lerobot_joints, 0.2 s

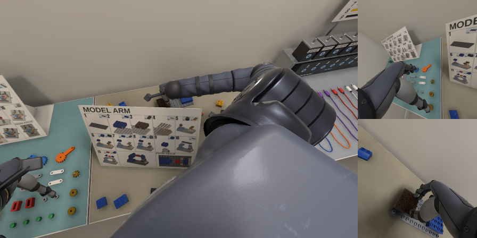R joints 16 58 -49 113 11 -70 83, 460 -331 49, 1 0 -100, 89 -46 1, 35, tips 15 22 125, 23 71 125, 6 72 125, -10 40 66, -21 39 59. L joints 17 25 -21 144 16 -115 36, 404 177 249, 0 0 -100, -100 0 0, 96, tips 15 12 123, 21 -106 124, 4 -106 125, -13 -107 122, -28 -104 102. Torso joints 834. Base. Head -46 62. Camera 95 -47 687, 33 -34 -88, -72 -69 0
{"right_j1.pos": 15.9, "right_j2.pos": 58.2, "right_j3.pos": -48.6, "right_j4.pos": 112.6, "right_j5.pos": 11.5, "right_j6.pos": -69.5, "right_j7.pos": 83.1, "right_grip.pos": 36, "right_thumb_x.pos": 15.3, "right_thumb_y.pos": 21.6, "right_thumb_z.pos": 124.5, "right_index_x.pos": 23.4, "right_index_y.pos": 71.2, "right_index_z.pos": 125.3, "right_middle_x.pos": 6.0, "right_middle_y.pos": 71.6, "right_middle_z.pos": 125.4, "right_ring_x.pos": -10.1, "right_ring_y.pos": 40.2, "right_ring_z.pos": 65.7, "right_little_x.pos": -21.1, "right_little_y.pos": 39.3, "right_little_z.pos": 59.2, "left_j1.pos": 17.3, "left_j2.pos": 25.4, "left_j3.pos": -21.3, "left_j4.pos": 143.9, "left_j5.pos": 16.3, "left_j6.pos": -114.6, "left_j7.pos": 36.4, "left_grip.pos": 100, "left_thumb_x.pos": 15.1, "left_thumb_y.pos": 12.0, "left_thumb_z.pos": 123.1, "left_index_x.pos": 21.1, "left_index_y.pos": -105.7, "left_index_z.pos": 124.2, "left_middle_x.pos": 4.0, "left_middle_y.pos": -106.2, "left_middle_z.pos": 125.3, "left_ring_x.pos": -12.5, "left_ring_y.pos": -106.9, "left_ring_z.pos": 121.5, "left_little_x.pos": -28.1, "left_little_y.pos": -104.4, "left_little_z.pos": 102.2, "t1.pos": 834.4, "forward.pos": 0.0, "left.pos": 0.0, "turn_left.pos": 0.0, "pan.pos": -46.4, "tilt.pos": 61.8}

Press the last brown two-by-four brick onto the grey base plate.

{"right_j1.pos": 15.9, "right_j2.pos": 58.2, "right_j3.pos": -48.6, "right_j4.pos": 112.6, "right_j5.pos": 11.5, "right_j6.pos": -69.5, "right_j7.pos": 83.1, "right_grip.pos": 22, "right_thumb_x.pos": 15.3, "right_thumb_y.pos": 27.6, "right_thumb_z.pos": 123.5, "right_index_x.pos": 23.4, "right_index_y.pos": 68.2, "right_index_z.pos": 125.3, "right_middle_x.pos": 6.0, "right_middle_y.pos": 68.6, "right_middle_z.pos": 124.4, "right_ring_x.pos": -9.1, "right_ring_y.pos": 40.2, "right_ring_z.pos": 65.7, "right_little_x.pos": -21.1, "right_little_y.pos": 38.3, "right_little_z.pos": 59.2, "left_j1.pos": 17.3, "left_j2.pos": 25.4, "left_j3.pos": -21.3, "left_j4.pos": 143.9, "left_j5.pos": 16.3, "left_j6.pos": -114.6, "left_j7.pos": 36.4, "left_grip.pos": 100, "left_thumb_x.pos": 15.1, "left_thumb_y.pos": 12.0, "left_thumb_z.pos": 123.1, "left_index_x.pos": 21.1, "left_index_y.pos": -105.7, "left_index_z.pos": 124.2, "left_middle_x.pos": 4.0, "left_middle_y.pos": -106.2, "left_middle_z.pos": 125.3, "left_ring_x.pos": -12.5, "left_ring_y.pos": -106.9, "left_ring_z.pos": 121.5, "left_little_x.pos": -28.1, "left_little_y.pos": -104.4, "left_little_z.pos": 102.2, "t1.pos": 834.4, "forward.pos": 0.0, "left.pos": 0.0, "turn_left.pos": 0.0, "pan.pos": -46.4, "tilt.pos": 61.8}
